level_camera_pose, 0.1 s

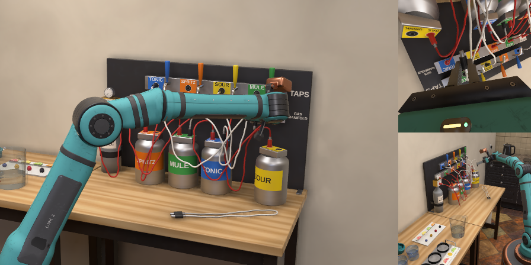R 209 400 1798, -15 39 91, -99 -13 -10, 14. Camera 1493, 1 24 97, 100 -3 0
R552600699485539591401487490014

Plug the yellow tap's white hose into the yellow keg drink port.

R567603702483526595401494484000
